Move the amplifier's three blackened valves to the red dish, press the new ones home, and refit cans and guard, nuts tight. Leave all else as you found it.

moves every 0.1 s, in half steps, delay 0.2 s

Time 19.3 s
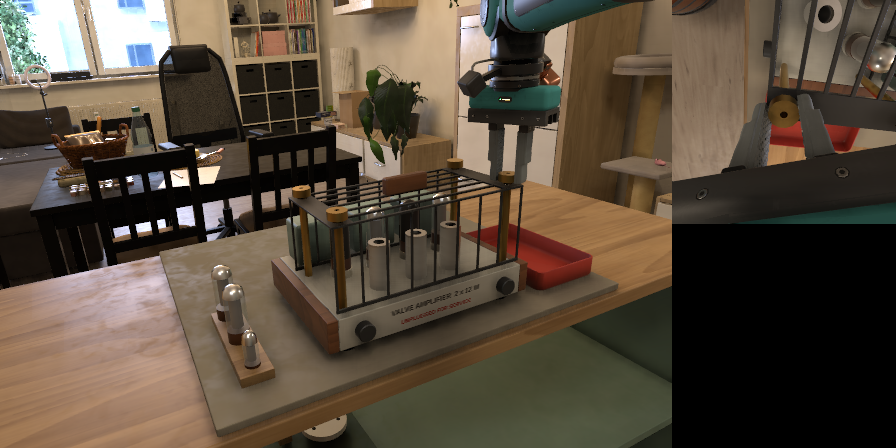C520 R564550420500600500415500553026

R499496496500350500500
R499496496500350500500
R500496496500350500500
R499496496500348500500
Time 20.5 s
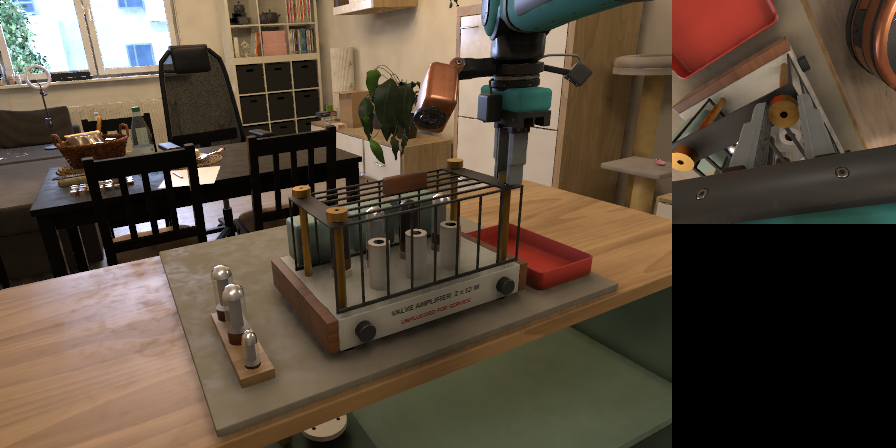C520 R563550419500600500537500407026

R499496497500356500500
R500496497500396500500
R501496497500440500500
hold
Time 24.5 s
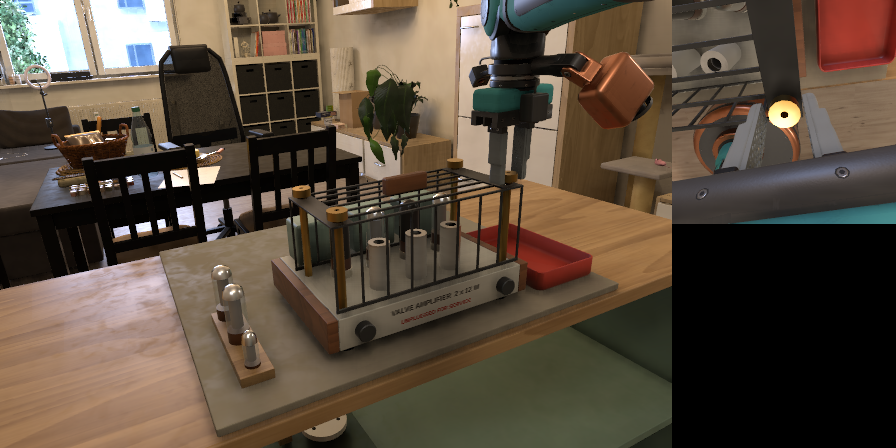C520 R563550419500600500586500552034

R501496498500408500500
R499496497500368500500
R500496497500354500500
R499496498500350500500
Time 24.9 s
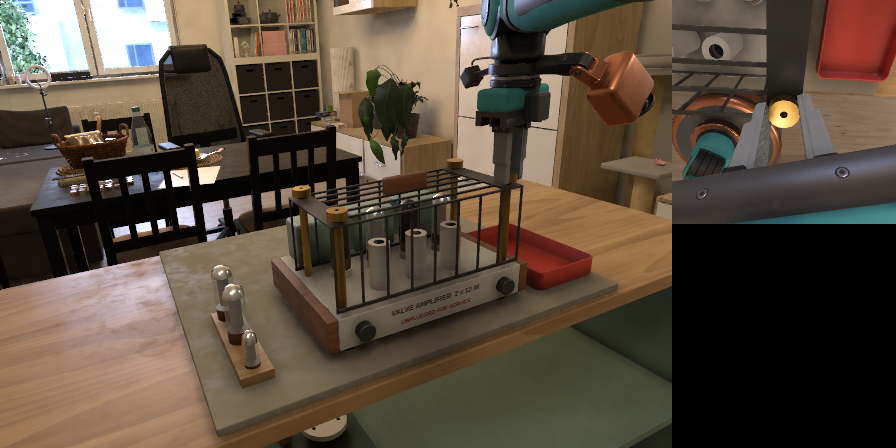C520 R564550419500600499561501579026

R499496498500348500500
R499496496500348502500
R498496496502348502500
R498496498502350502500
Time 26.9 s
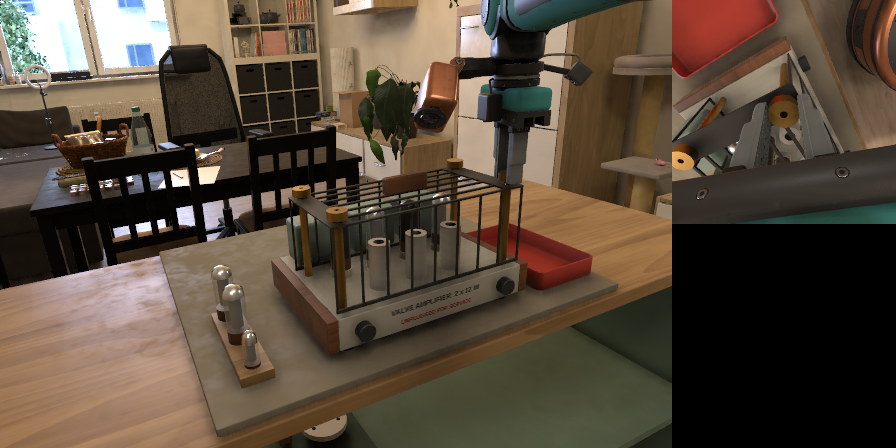C520 R563550419500600501537501407026

R499496497498356499500
R500496497500394500500
hold
hold
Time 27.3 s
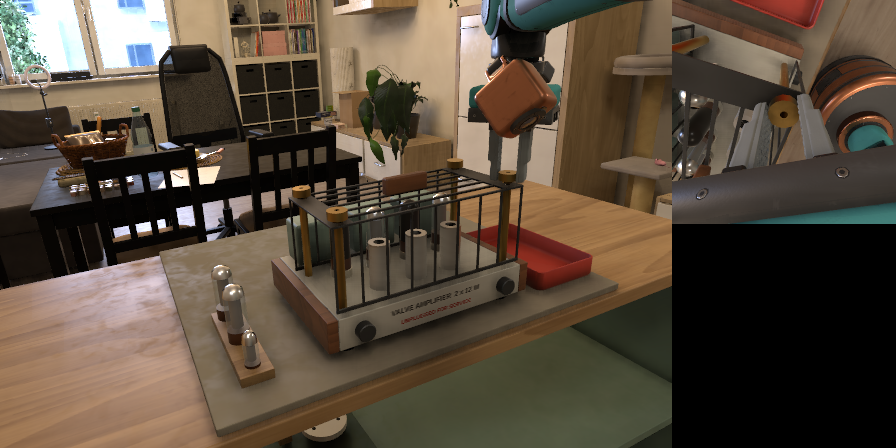C520 R563550419499600500592500460026

hold
hold
hold
R499496498499546498510
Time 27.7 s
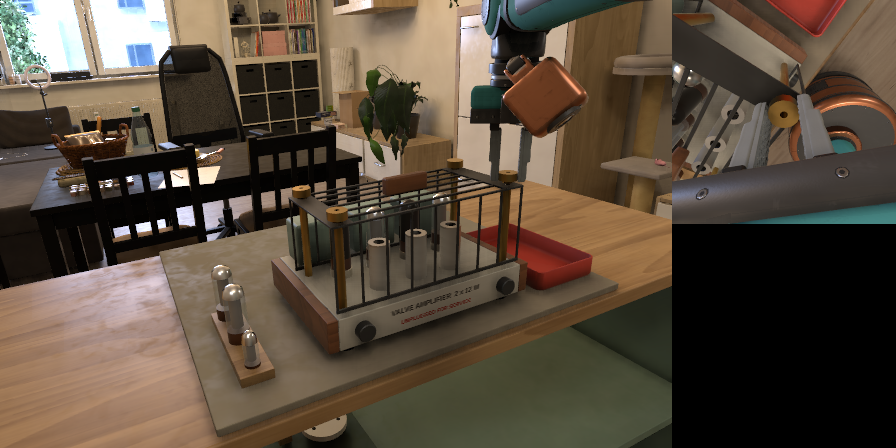C520 R563550419499600500595501470026

R499496498499592498509
R499498498500630500500
R501498497500646500500
R500498497501650502500
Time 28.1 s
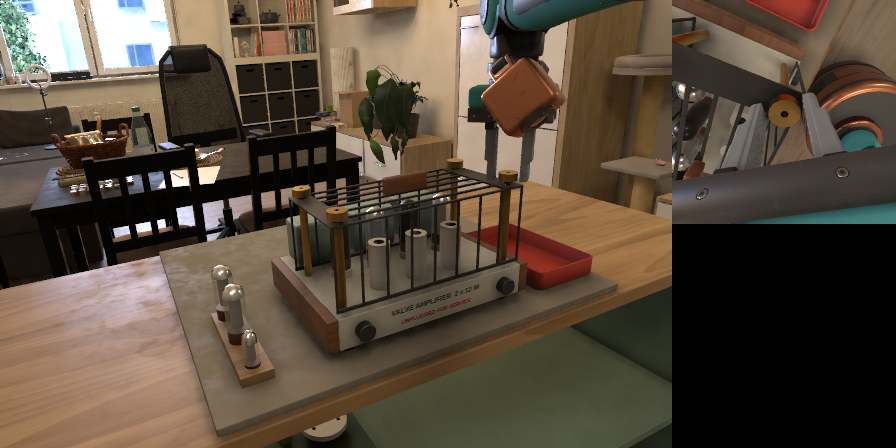C520 R563550420500600500578500437035

R501496496500652500500
R500498496502652501500
R501498496500650500500
R500498498502650500500
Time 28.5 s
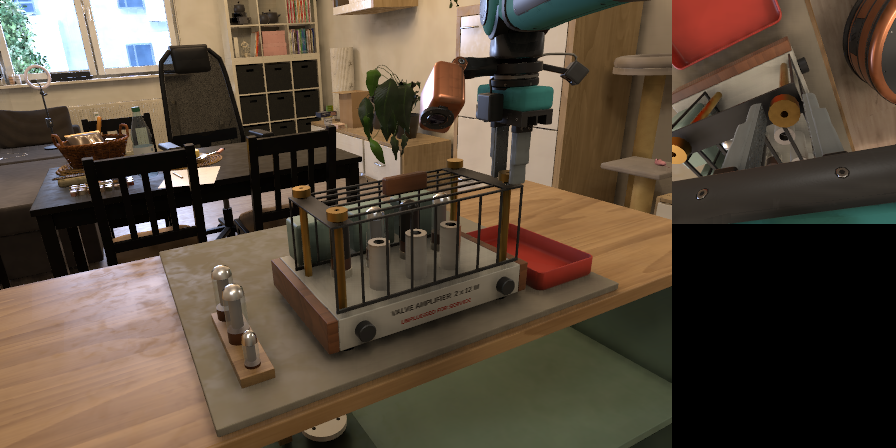C520 R563550419500600500506499400035

R500496498502650500500
R499496498502652499500
R500496496502652499500
R500498497500652500500
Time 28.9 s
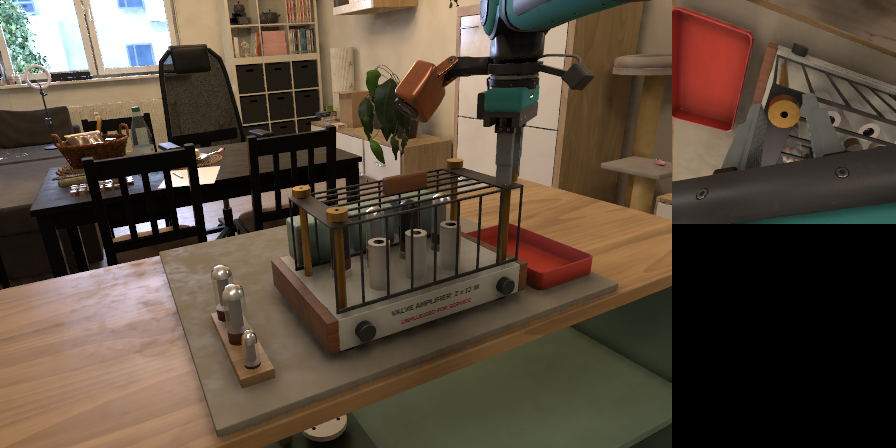C520 R563550420500600500430500429035

R499498497500650500500
R501498498500650500500
R501496496502650498500
R500496496502650498500
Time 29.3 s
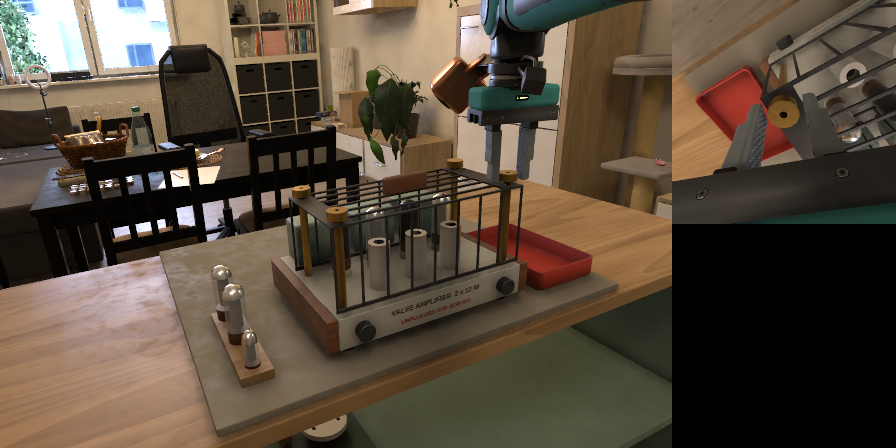C520 R563550420500600499400500504035

R499496496501652498500
R499498498500652500500
R500498497500652500500
R500498497500650500500
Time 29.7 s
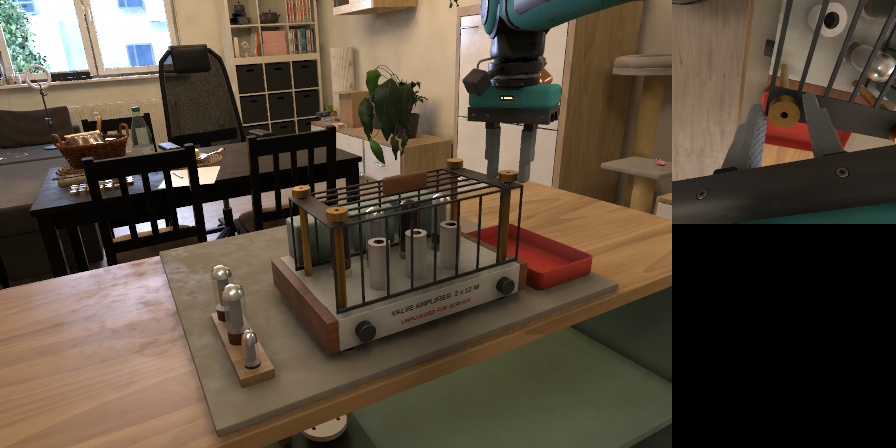C520 R563550419500600500436500577035

R500496496498650499500
R501496498498650499500
R500498498500652500500
R500498498500652498500
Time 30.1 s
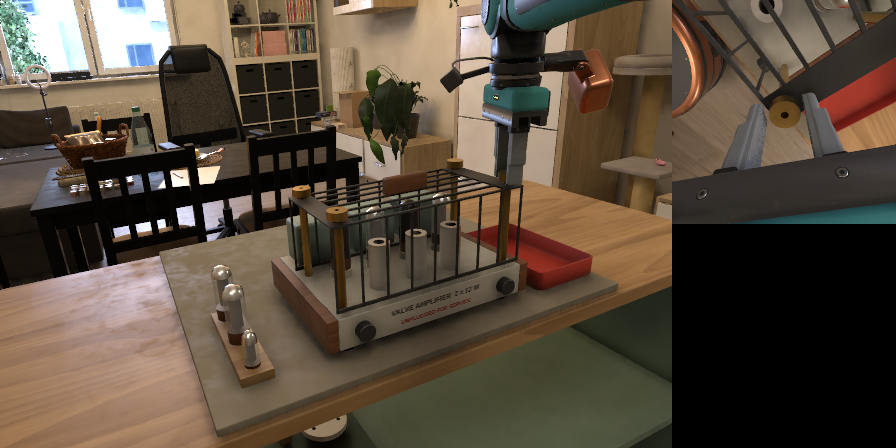C520 R563550419500600500514500599035

R499498498499644498500
R501496497500604500500
R500498497499558501500
hold
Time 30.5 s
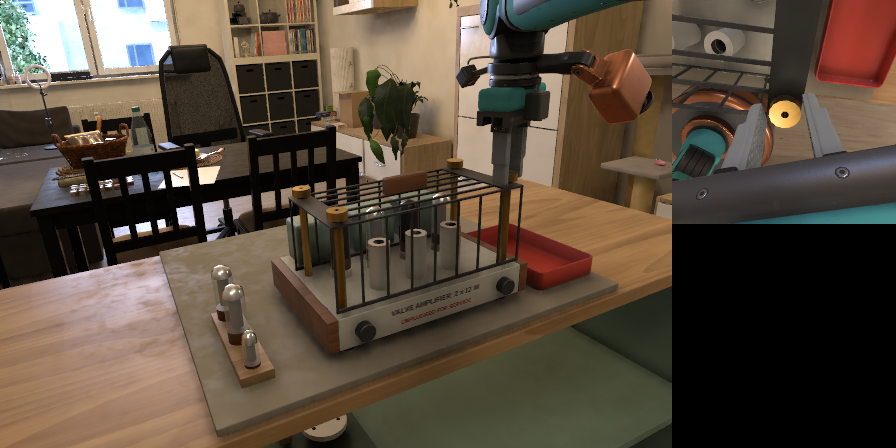C520 R563550420500600500580500560035

hold
R501498498500502500500
hold
hold
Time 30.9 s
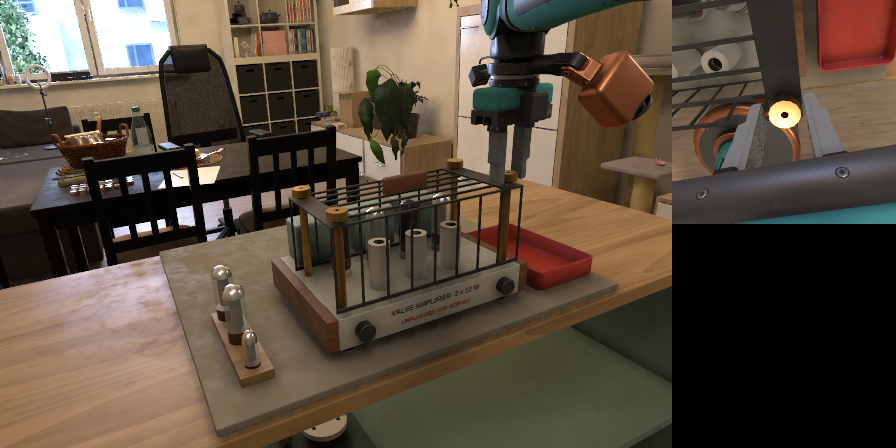C520 R563550420500600500586500551035

R499496497
R499496497500474500478
R499496497500430500500
R499496497500388500500
R500496497500362500500
R500494497500352500500
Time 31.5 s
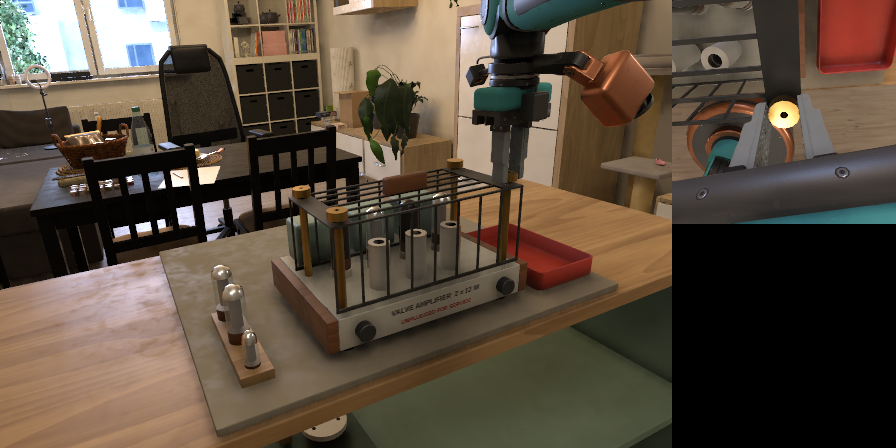C520 R563550420500600500574500567025

R501494497501348502500
R501494496503348501500
R499494496502348502500
R500496498502350500500
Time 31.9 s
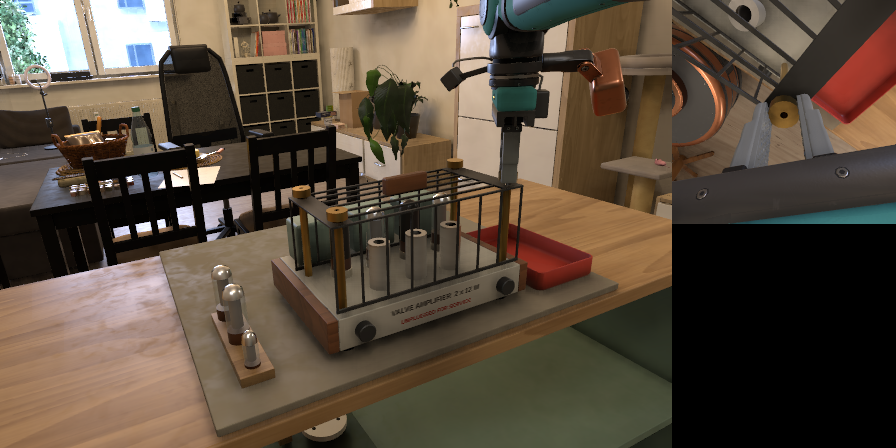C520 R563550419500600499503501600025

R501494498502350501500
R499494497502350501500
R500494497502348501500
R500494497501348502500
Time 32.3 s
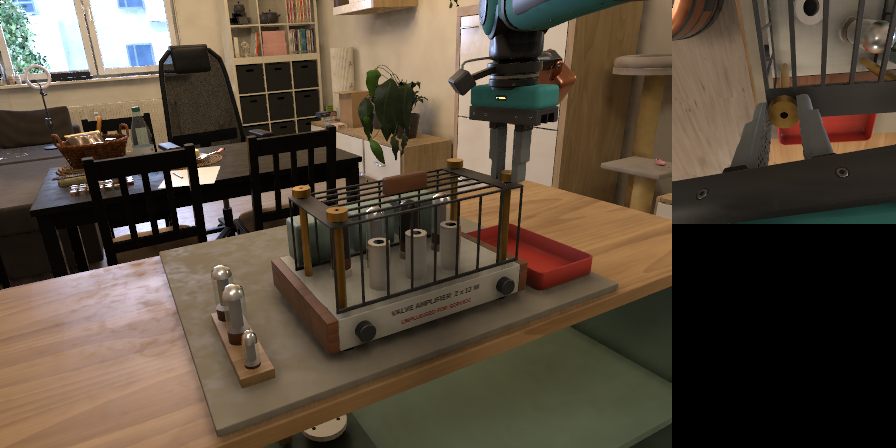C520 R563550419501600499428501569024

R499494498501348502500
R500494498500350502500
R500494498500350502500
R498494498500350502500
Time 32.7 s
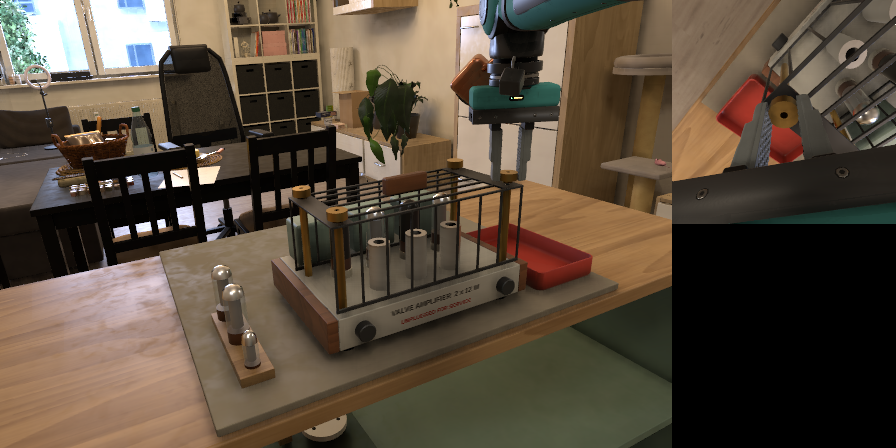C520 R564550419501600500400501492024

R499494497499348502500
R499494497499348502500
R499494499499348501500
R499494498498350501500
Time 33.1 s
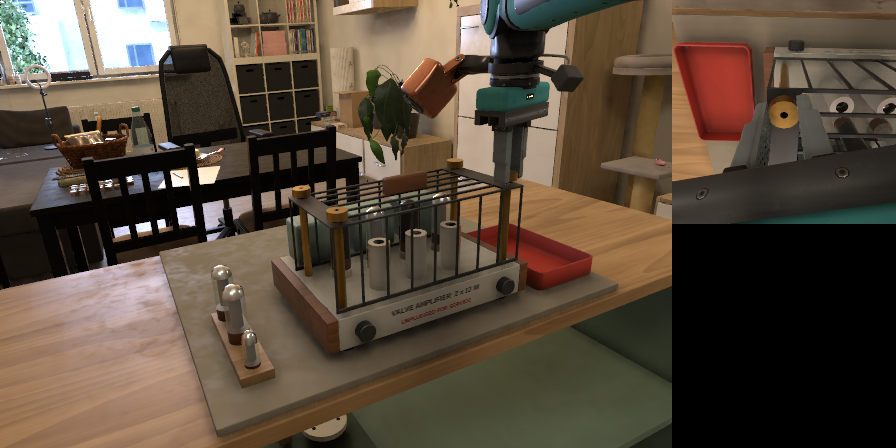C520 R564550419500600501439501421024

R499494496498350501500
R497494496498350500500
R498494496498348500500
R499496498500348500500
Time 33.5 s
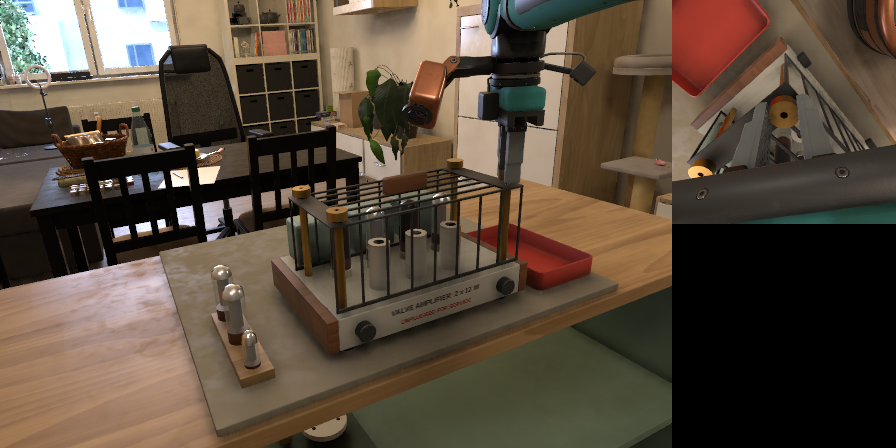C520 R564549419500600501517501401024

R499498497500348500500
R500496497500374500500
R499492496499418498500
hold
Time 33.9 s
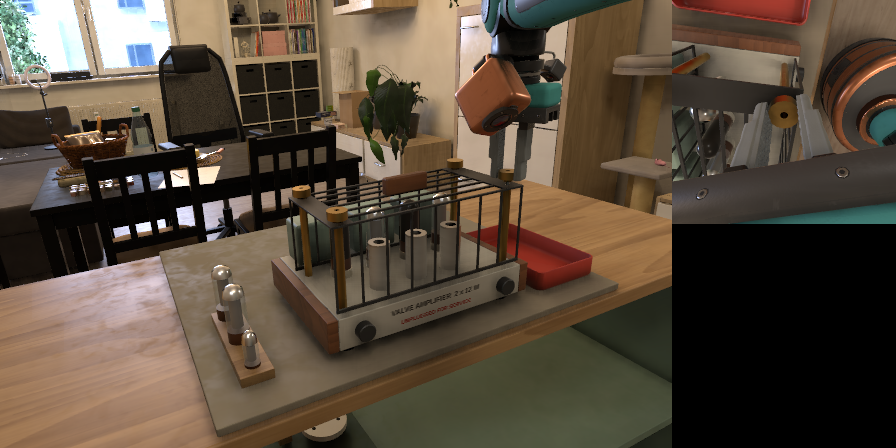C520 R563549420500600500585501447024

R499492496
hold
hold
hold
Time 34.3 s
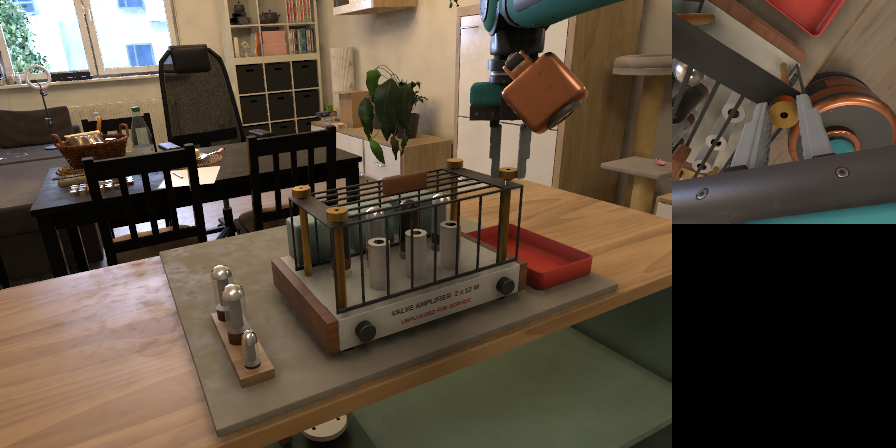C520 R563549419500600500595500470024

hold
R501480497500508500500
R501460497500518500500
R501430497500530500500
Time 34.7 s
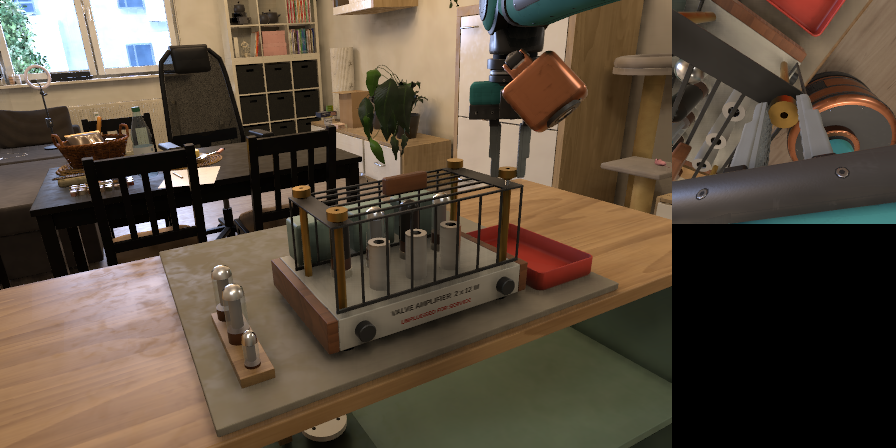C520 R563548419500600500595500470024

R501408502500540500500
R503400525501546502500
R506410550501548502500
R508454582500550500500
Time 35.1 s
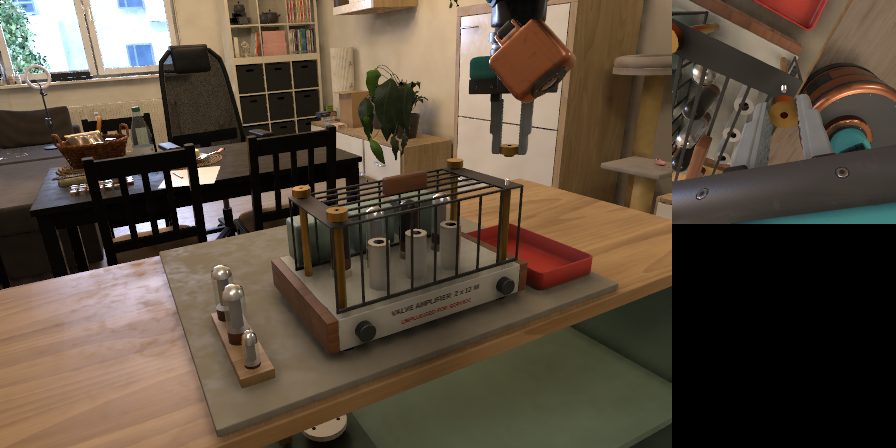C520 R563536420500600500588500452024

R511502602500550500500
R511544613502550499500
R512566616502550499500
R513574613503550500500
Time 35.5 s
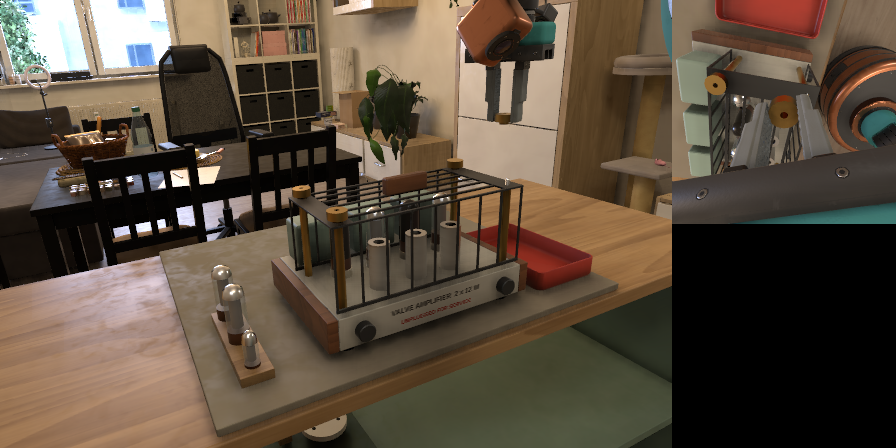C520 R565533435500600499571499430024

R512578613501550501500
R512578613502550501500
R512578613502550501500
R512578613503550499500
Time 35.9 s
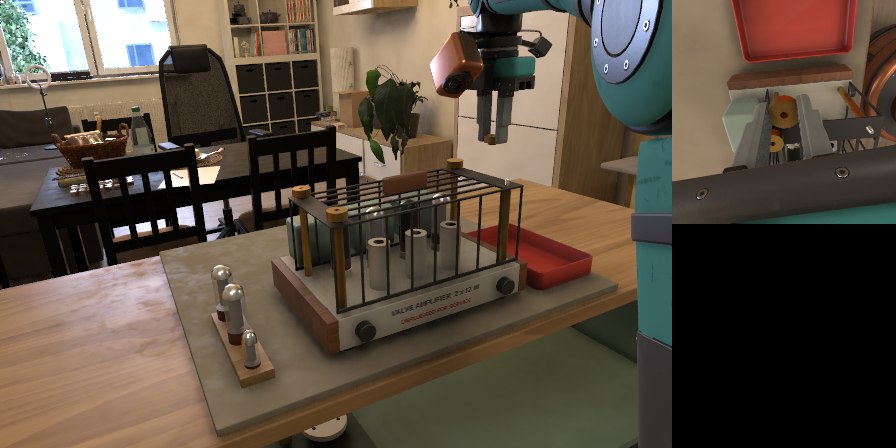C520 R567545453500600499549500413024

R511578612503550499500
R513578610502550501500
R512580610500550500500
R513586604500550500500
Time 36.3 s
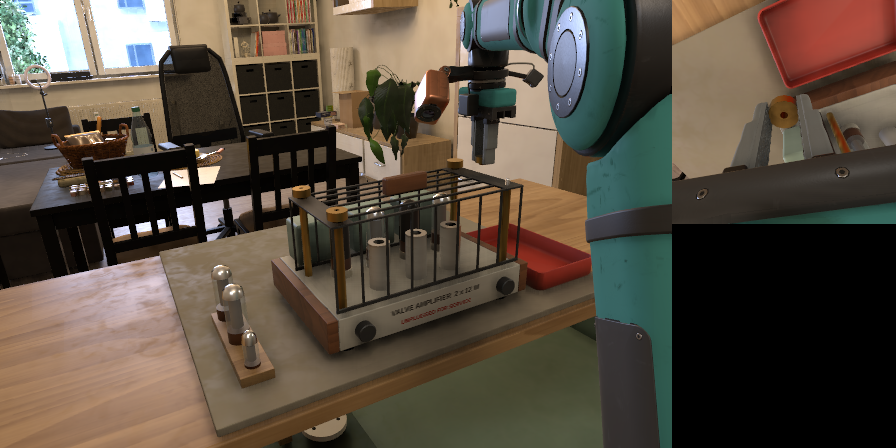C520 R569558472500600500523500403024

R511596595502548500500
R507610575502538500500
R505618554502524500500
R503616532
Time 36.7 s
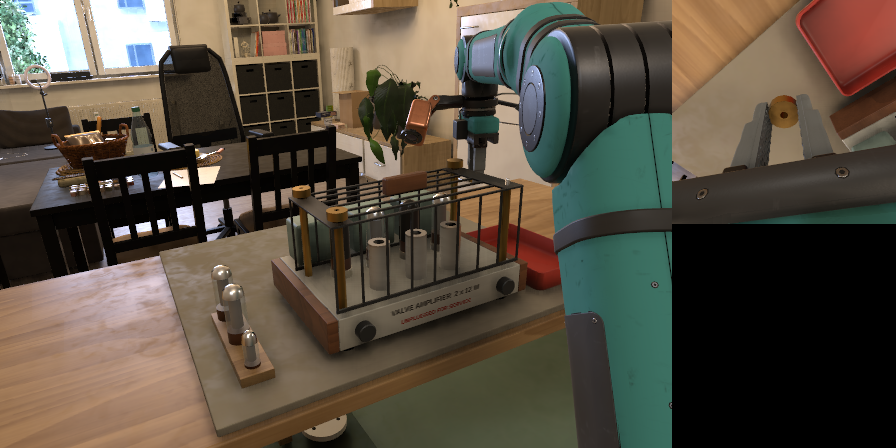C520 R570573488500600499496499400024

R501604516
R500580504
R500558498
R500540498
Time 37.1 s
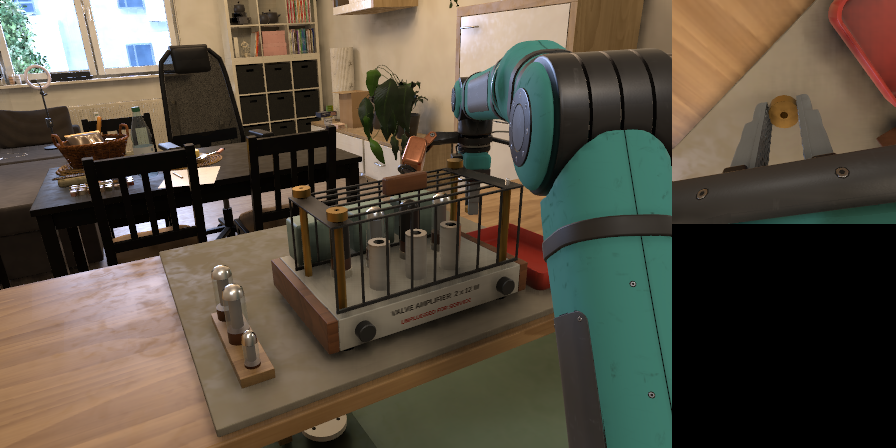C520 R571591492500600500492500400024

R500526498
R500514498
hold
hold
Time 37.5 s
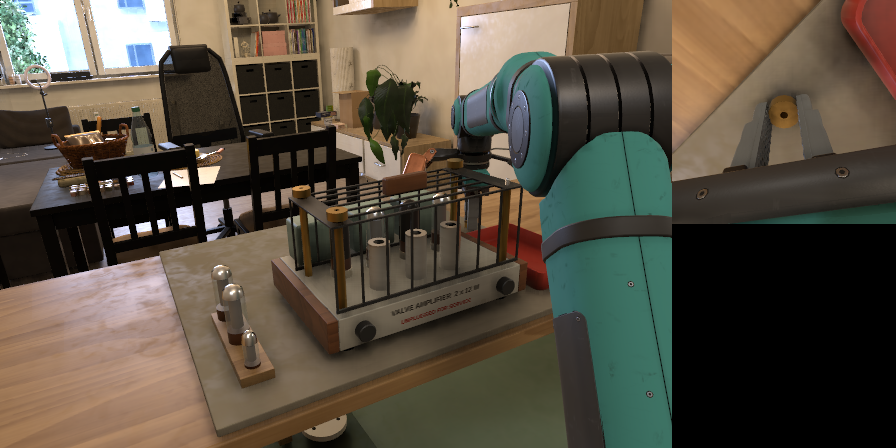C520 R571597492500600500492500400024

hold
R502498498500500500514
hold
hold
hold
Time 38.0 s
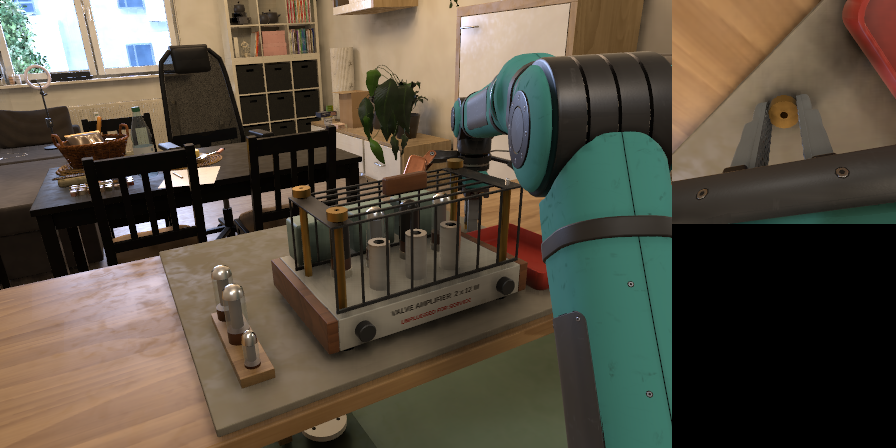C520 R571597492500600500492500400038

R500492496500502500500
R500472496500506500500
R498444494500514500500
R493412485502524500500
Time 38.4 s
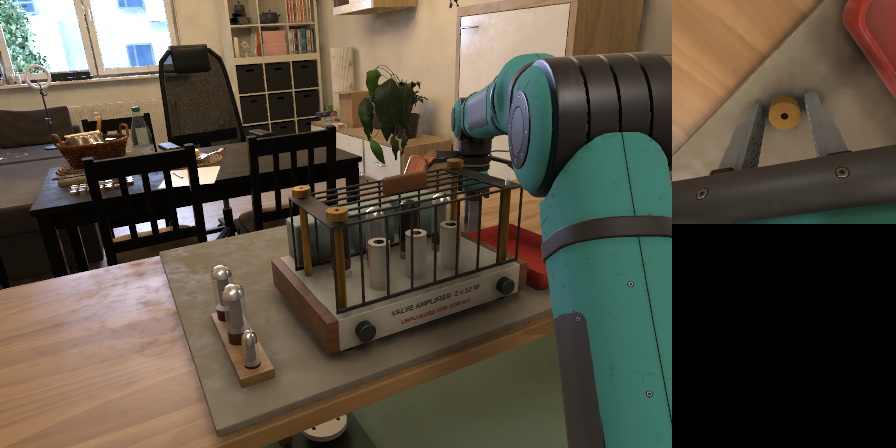C520 R571596492500600500491500400038

R487390469502534500500
R479380451500538500500
R473380434500540500500
R468386423500542500500
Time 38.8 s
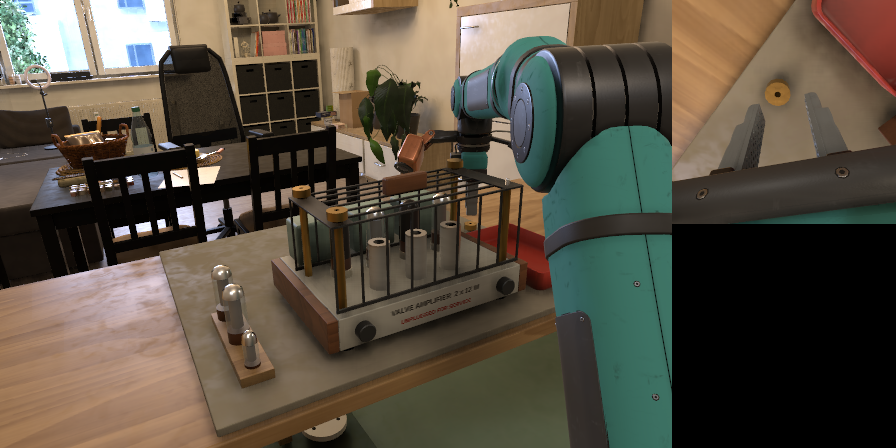C520 R569582489500600500475500403038

R465390415500542500500
R462394412500542500500
R462396410500542500500
R459398409500542500500
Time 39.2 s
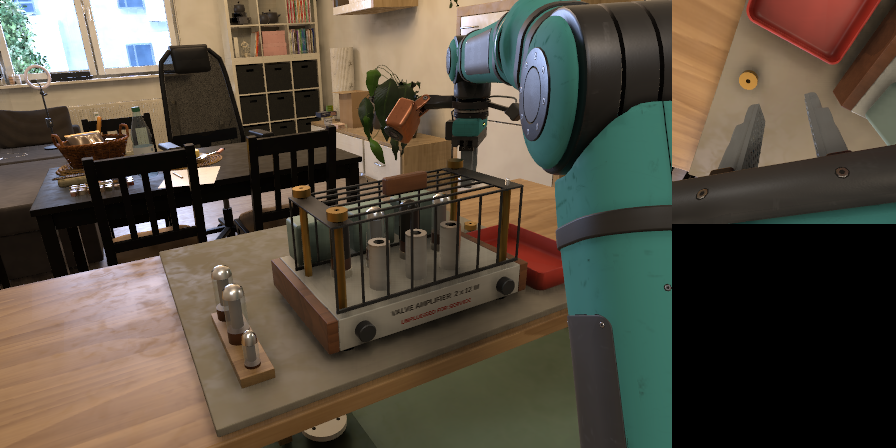C520 R564564476500600500454500411038

R461398407500542500500
R459402404500542500500
R460410402500542500500
R459442404500542500500
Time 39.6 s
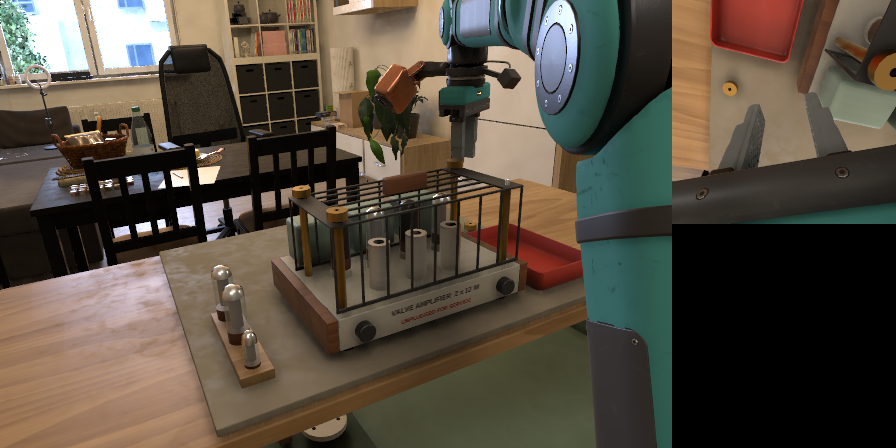C520 R557549462500600500434500425038

R461480409499542501500
R471520433499540501500
R483542461500540500500
R493546483500530500500
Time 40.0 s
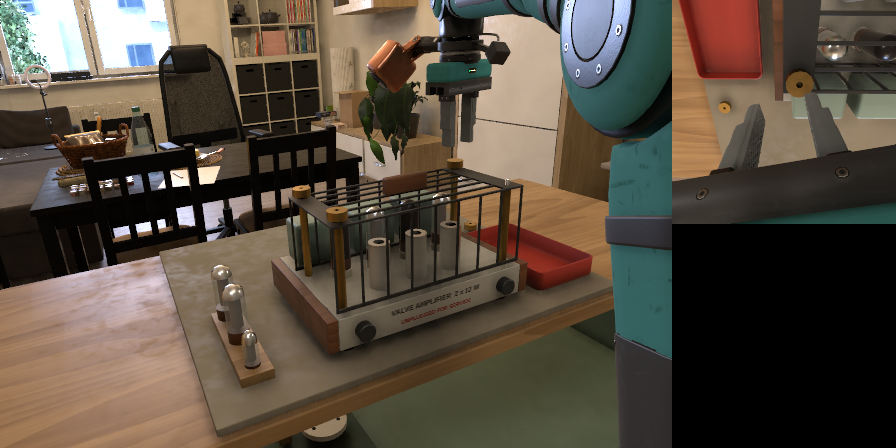C520 R551543448500600500419500442038

R497540493500524500500
R500524496500548500500
R502510496500582500500
R502502496500612500500
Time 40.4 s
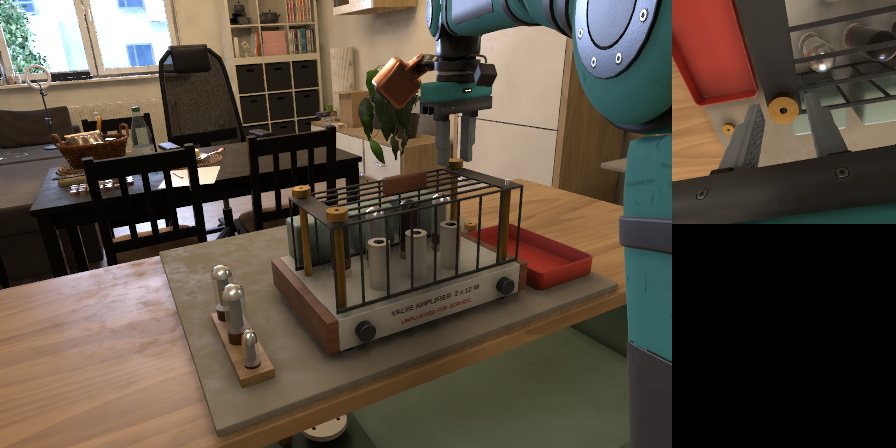C520 R550550447500600500410500457038

R501498498500626500500
R498496498500630500500
R500496498502630498500
R499496496502630498500
